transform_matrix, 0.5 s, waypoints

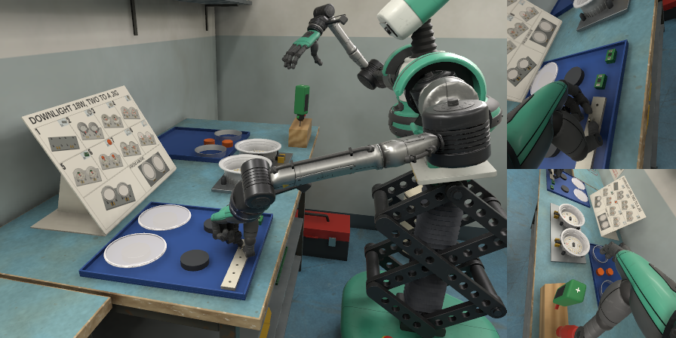R 436 -280 1066, 0 1 -100, 53 85 1, 96, tips 15 -37 106, 21 129 107, 4 131 108, -13 131 104, -31 124 84. L 462 525 789, -1 0 -100, -64 76 1, 5, tips 18 -32 106, 18 -62 108, 7 -43 74, -10 -40 66, -21 -39 59. Base. Camera 279 1169 1229, 22 -91 -36, -97 -24 0
right matrix: -0.848 0.531 0.002 0.436 0.531 0.848 0.005 -0.280 0.001 0.006 -1.000 1.066; gripper: 0.096; thumb: 0.015 -0.037 0.106; index: 0.021 0.129 0.107; middle: 0.004 0.131 0.108; ring: -0.013 0.131 0.104; little: -0.031 0.124 0.084
left matrix: -0.765 -0.644 -0.013 0.462 -0.644 0.765 -0.003 0.525 0.012 0.006 -1.000 0.789; gripper: 0.005; thumb: 0.018 -0.032 0.106; index: 0.018 -0.062 0.108; middle: 0.007 -0.043 0.074; ring: -0.010 -0.040 0.066; little: -0.021 -0.039 0.059
base: 0.000 0.000 0.000

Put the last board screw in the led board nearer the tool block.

right matrix: -0.848 0.531 0.002 0.436 0.531 0.848 0.006 -0.280 0.001 0.006 -1.000 1.066; thumb: 0.015 -0.036 0.107; index: 0.022 0.129 0.108; middle: 0.004 0.130 0.108; ring: -0.013 0.130 0.104; little: -0.031 0.125 0.084
left matrix: -0.765 -0.644 -0.012 0.462 -0.644 0.765 -0.003 0.524 0.012 0.006 -1.000 0.785; thumb: 0.017 -0.032 0.106; ring: -0.010 -0.040 0.065; little: -0.022 -0.039 0.059
